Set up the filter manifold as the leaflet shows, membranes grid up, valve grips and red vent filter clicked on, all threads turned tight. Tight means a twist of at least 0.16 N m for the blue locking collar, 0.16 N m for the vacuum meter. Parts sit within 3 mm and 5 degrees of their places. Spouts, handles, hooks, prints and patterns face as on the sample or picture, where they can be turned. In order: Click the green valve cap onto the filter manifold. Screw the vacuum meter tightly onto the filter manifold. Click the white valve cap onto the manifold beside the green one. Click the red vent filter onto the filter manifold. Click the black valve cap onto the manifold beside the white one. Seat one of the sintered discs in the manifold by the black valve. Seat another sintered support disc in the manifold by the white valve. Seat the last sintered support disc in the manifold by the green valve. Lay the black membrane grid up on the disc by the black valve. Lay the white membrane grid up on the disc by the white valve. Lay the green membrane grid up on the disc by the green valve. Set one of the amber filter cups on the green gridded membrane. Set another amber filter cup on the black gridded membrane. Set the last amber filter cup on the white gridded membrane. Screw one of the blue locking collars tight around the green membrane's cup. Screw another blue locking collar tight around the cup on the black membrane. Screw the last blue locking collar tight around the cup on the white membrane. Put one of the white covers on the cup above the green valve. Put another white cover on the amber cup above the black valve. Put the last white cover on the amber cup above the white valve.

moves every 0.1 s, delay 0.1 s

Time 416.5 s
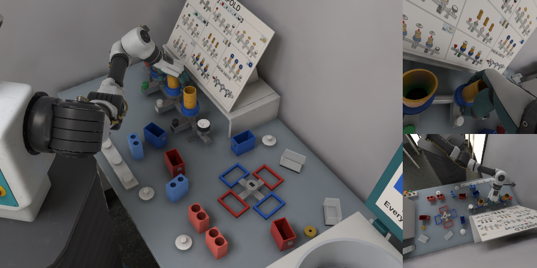C548 R478769551500600499600500501053t515513624i522581626m504580626r488575622l472577610e437721470

R500497498500509500500
Rt501520498i499490499m500494499
hold
hold
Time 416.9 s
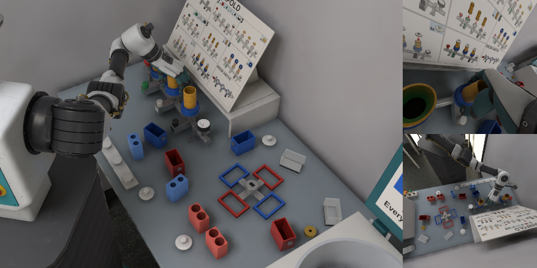C548 R478769551500600499599500489053t515512624i522580626m504580626r488575622l472577610e438715475

R499498499500496500500t500514498i499493499m500496499
R499498499500491500500t500504500i500498500m500499500
R499498499501479500500t500498500i500501500m500501500r500501500l500501500
R499498499501466500500t499496500i501503500m500503500r500504500l500504500
